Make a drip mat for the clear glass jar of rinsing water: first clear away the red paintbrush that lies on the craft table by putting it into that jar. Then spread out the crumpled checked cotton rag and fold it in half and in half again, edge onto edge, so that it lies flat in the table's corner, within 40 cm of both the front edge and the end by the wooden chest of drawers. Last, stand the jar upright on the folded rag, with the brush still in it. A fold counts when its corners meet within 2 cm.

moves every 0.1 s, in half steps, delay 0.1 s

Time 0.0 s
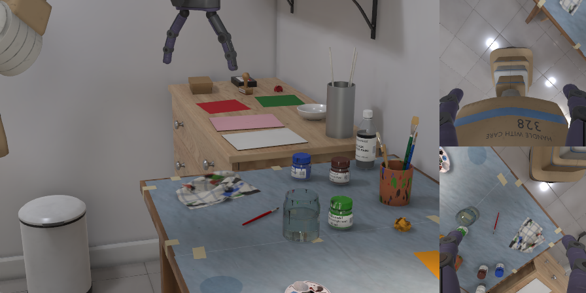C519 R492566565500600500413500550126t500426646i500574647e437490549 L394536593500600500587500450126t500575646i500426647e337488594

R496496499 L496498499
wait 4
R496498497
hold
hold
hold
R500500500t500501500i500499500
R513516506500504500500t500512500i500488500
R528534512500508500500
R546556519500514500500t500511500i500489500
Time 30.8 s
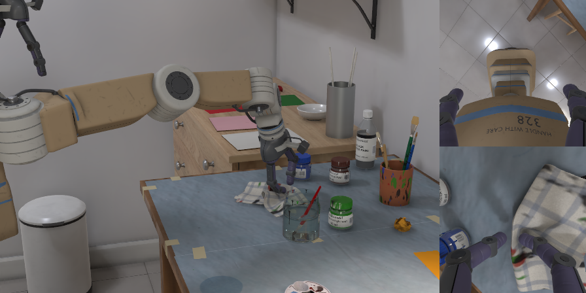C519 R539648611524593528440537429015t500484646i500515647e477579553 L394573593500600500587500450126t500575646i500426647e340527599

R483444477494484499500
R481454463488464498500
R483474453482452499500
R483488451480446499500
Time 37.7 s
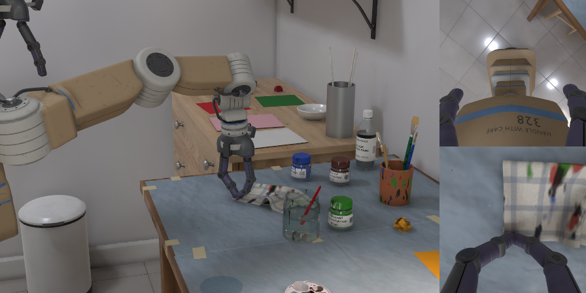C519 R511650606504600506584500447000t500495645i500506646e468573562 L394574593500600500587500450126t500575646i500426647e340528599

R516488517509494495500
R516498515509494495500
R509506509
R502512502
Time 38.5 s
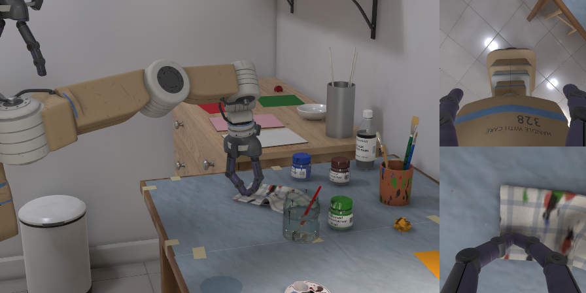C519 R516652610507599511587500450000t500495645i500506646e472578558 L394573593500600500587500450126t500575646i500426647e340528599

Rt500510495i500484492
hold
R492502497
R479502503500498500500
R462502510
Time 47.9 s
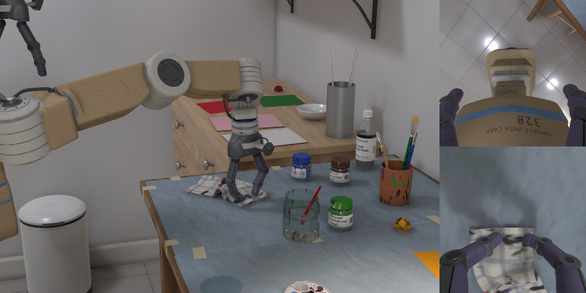C519 R516650601504600502420504440026t500479646i500521647e473574557 L394573593500600500587500450126t500575646i500426647e340527599

R493512495e497504506
R495514493e497504506
Re498506500
hold
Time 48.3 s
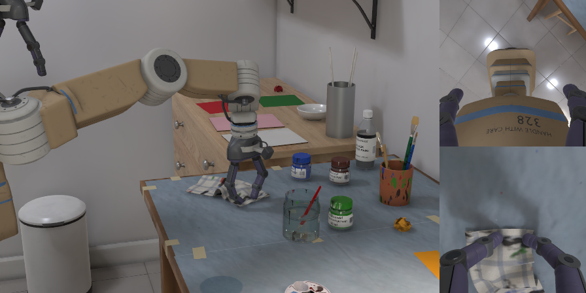C519 R516652601503600502420504440025t500479646i500520646e471572559 L394573593500600500587500450126t500575646i500426647e340527599

Ri500502501
hold
R496500497t500505500i500496501
hold
Rt500505500
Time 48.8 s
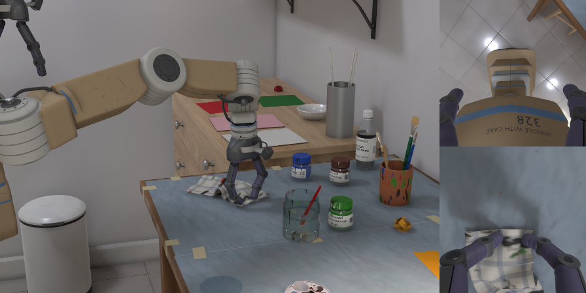C519 R516652601503600502420504440023t500479646i500519646e471572559 L394573593500600500587500450126t500575646i500426647e340528599

Rt500505500i500495500
R496500497t500505500i500495500
Rt500505500
Rt500505500i500496500
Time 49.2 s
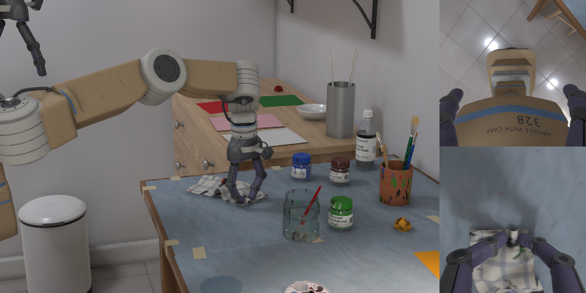C519 R516652601504600503420504440011t500486646i500513646e471572559 L394573593500600500587500450126t500575646i500426647e340528599

Rt500505500i500496500
Rt500505500i500496500
Rt500505500i500496500
Rt500505500i500495500
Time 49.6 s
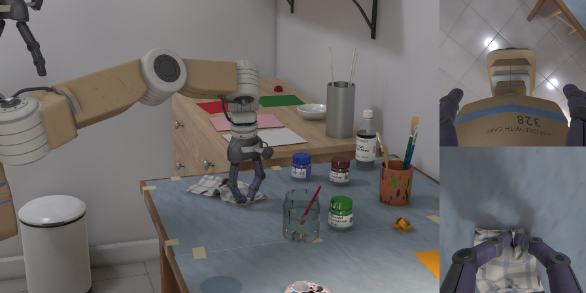C519 R516651601504600503420505440001t500492646i500509647e471572559 L394573593500600500587500450126t500575646i500426647e340528599

Rt500501500
Rt500500499i500496499
Rt500507497i500492496
Rt500511495i500486493
Rt500515494i500482491
Rt500514494
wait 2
R496482497502498498500
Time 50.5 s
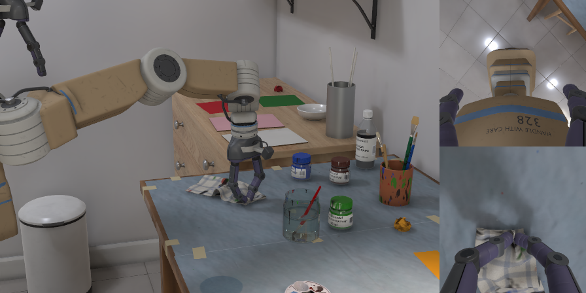C519 R516651601504600503420505440000t500493646i500508647e471572559 L394573593500600500587500450126t500575646i500426647e340528599

R496462499505496497500
R497448506505496495500
R500448510505496493500
R506452515507496493500
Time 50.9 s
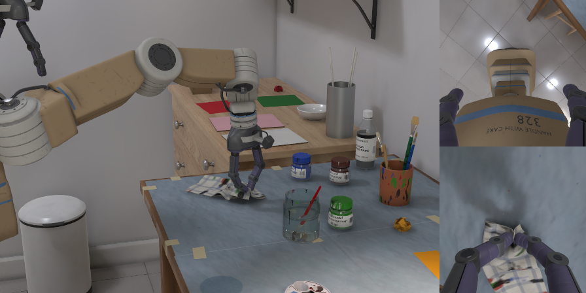C519 R517644603506600506422509438000t500493647i500509647e469568559 L394573593500600500587500450126t500575646i500426647e340527599

R509456520507496493500
R511460522505496493500
R509466520505496495500
R504480511503498496500
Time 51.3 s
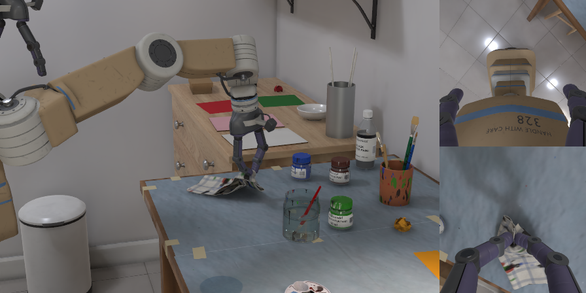C519 R520636607511599510424515436000t500493647i500509647e470565558 L394573593500600500587500450126t500575646i500426647e340527599

R498492502
hold
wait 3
R497498495
hold
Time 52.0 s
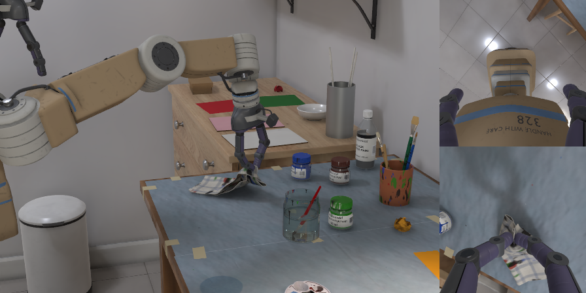C519 R521634609512599511425516436000t500493647i500509647e471566557 L394573593500600500587500450126t500575646i500426647e340527599

hold
hold
R499502504503494494500
R506510511505488491500
R512518516508482487500
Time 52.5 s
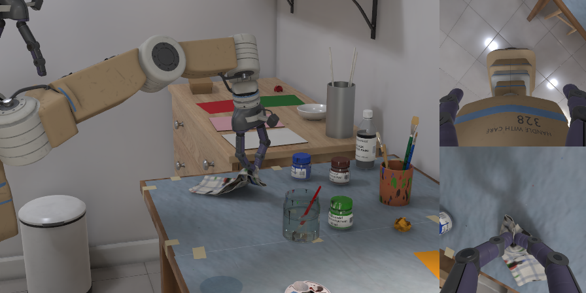C519 R521635609513598512426517435000t500493647i500509647e471566557 L394573593500600500587500450126t500575646i500426647e340527599

R512520514506478487500e506532503
R506522499501478492500e512532498
R503524482496480499500e518526491
R498524471493484503500e514522486
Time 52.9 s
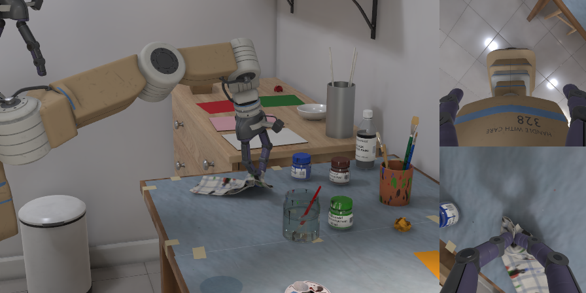C519 R524640612518597517438525426000t500493647i500508647e471570558 L394573593500600500587500450126t500575646i500426647e340527599

R495520467491486505500
R495520467491486505500
R496518473493488503500
R501518482496488501500
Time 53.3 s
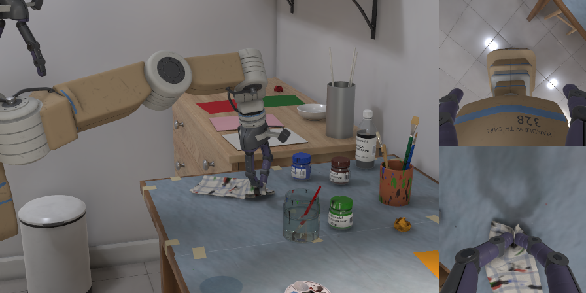C519 R525645606513598513446519418000t500493647i500509647e474574556 L394573593500600500587500450126t500575646i500426647e340527599

R505516493498490498500
R509516497501490496500
R508512501503492494500
R504506501
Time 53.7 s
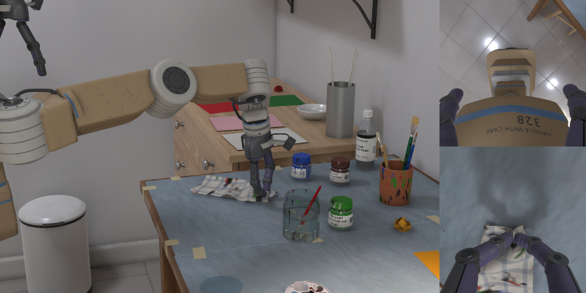C519 R527649605513598513453517414000t500493647i500509647e476578554 L394573593500600500587500450126t500575646i500426647e340527599

R498500498500498498500
hold
hold
Rt500513494
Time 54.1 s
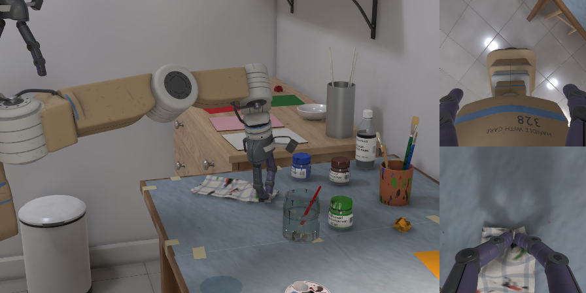C519 R528651605514598514455518413000t500493647i500509647e477579554 L394573593500600500587500450126t500575646i500426647e340527599

Rt500507496i500489494
Rt500496499i500501498
R494494497t500488499i500509499
Rt500487500i500511500
Ri500511501
Ri500505501
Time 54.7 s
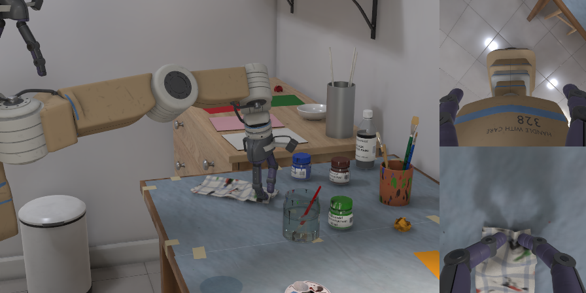C519 R528650605514598513455518413018t500482646i500516646e477579554 L394573593500600500587500450126t500575646i500426647e340527599

Rt500499500
Rt500501500
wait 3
R494494497
hold
hold
R493494495
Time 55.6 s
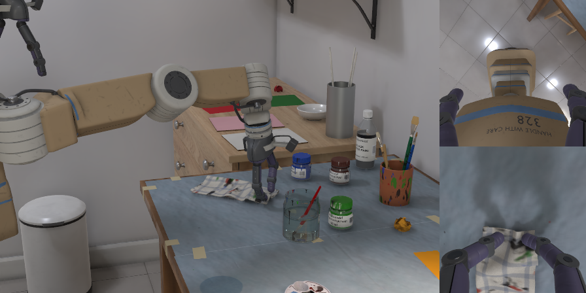C519 R528650605514598513455518413022t500481646i500519647e477579554 L394573593500600500587500450126t500575646i500426647e340527599

hold
R494492497
R494488497
R493472495500498500500
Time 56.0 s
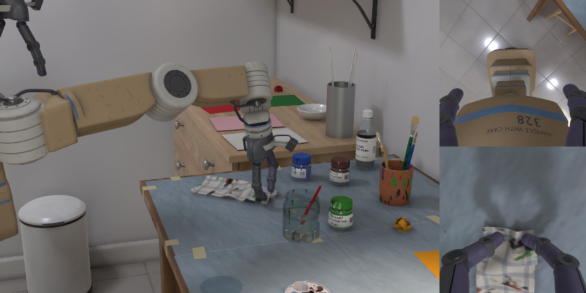C519 R528650605514598514455518413022t500481646i500519647e477579554 L394573593500600500587500450126t500575646i500426647e340527599

R487456494500492500500
R478454499498474498500e493470505
R473466506495456493500e486478510
R468478509493448493500e495496509
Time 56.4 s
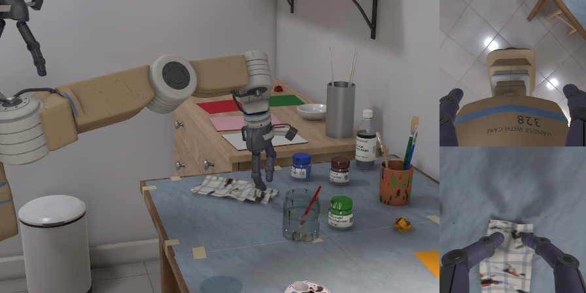C519 R527643605513598514463518409022t500481646i500519647e476574554 L394573593500600500587500450126t500575646i500426647e340527599

R466486509493444493500e493500509
R468492509495442493500e483490516
R466492509495442493500e479486521
R466492509495442493500e479488519
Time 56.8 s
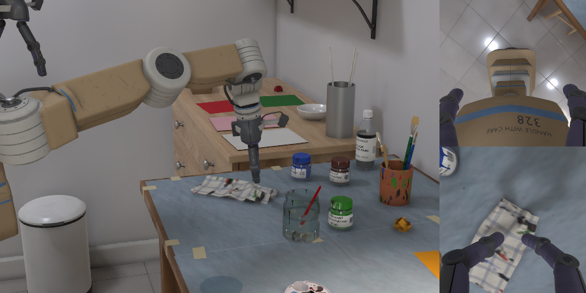C519 R521640608513598515502515401022t500481646i500519647e473571557 L394573593500600500587500450126t500575646i500426647e340527599

R466492509495442493500e479490517
R468492511495444493500e484494514
R466492511493442493500e484494512
R468492511493442493500e486494510
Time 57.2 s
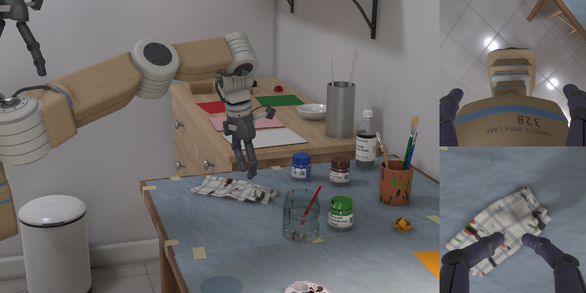C519 R515639611511598516543510410022t500481646i500519647e468568561 L394573593500600500587500450126t500575646i500426647e340527599

R468492509495442493500e489498508
R468494509495444493500e493504509
R471494508495448495500e495500503
R473494506495458495500
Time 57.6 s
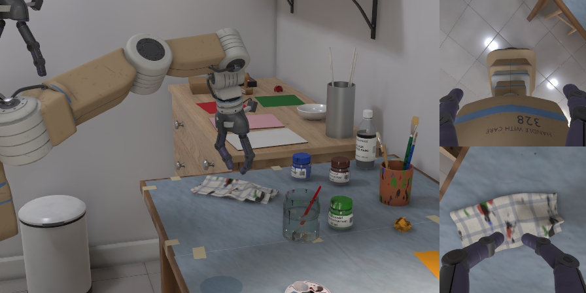C519 R510638614509598516576504435022t500481646i500519647e465567563 L394573593500600500587500450126t500575646i500426647e340527599

R479496503497470495500
R488496500498484498500
hold
hold
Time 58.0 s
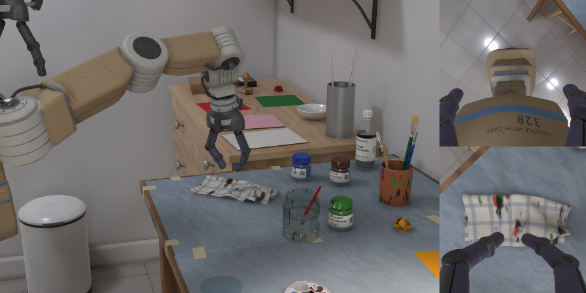C519 R506637616508598515589500455022t500481646i500519647e463567564 L394573593500600500587500450126t500575646i500426647e340527599

hold
hold
hold
R472506496498500502500t500505500i500495500e476492514
R450516496493500503500e455488528
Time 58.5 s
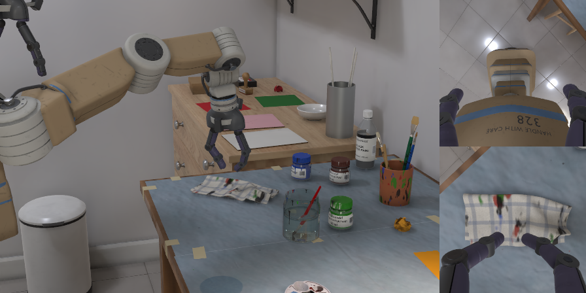C519 R506638616508599515589500455022t500481646i500519647e464567564 L394573593500600500587500450126t500575646i500426647e340527599

R434520498489500504500t500505500i500495500e450494533
R432524498487500504500t500505500i500494500
R438530497489500506500t500505500i500495500
R450530496491498505500t500505500i500494500
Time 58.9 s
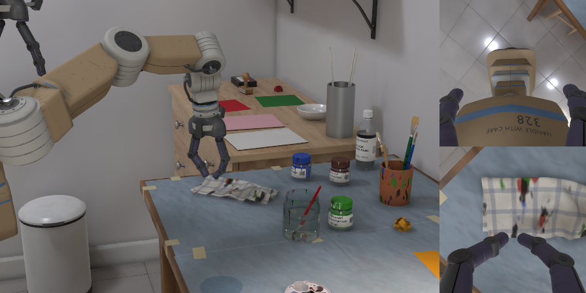C519 R493643616504600508589500455009t500487646i500513647e453565570 L394573593500600500587500450126t500575646i500426647e340528599

R464530497493500503500t500505500i500494500
R476528498496500501500t500505500i500494500
R486524498498500502500t500501500i500497499
R492516497t500505498i500492496
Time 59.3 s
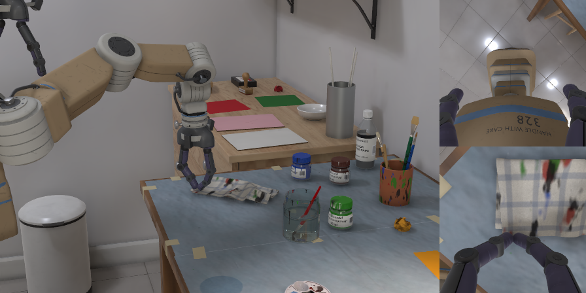C519 R487650616502600504589500455000t500493646i500507647e449568574 L394574593500600500587500450126t500575646i500426647e340528599

R496508497t500509496i500486493
Rt500512495i500483492
R492498501
R485498504
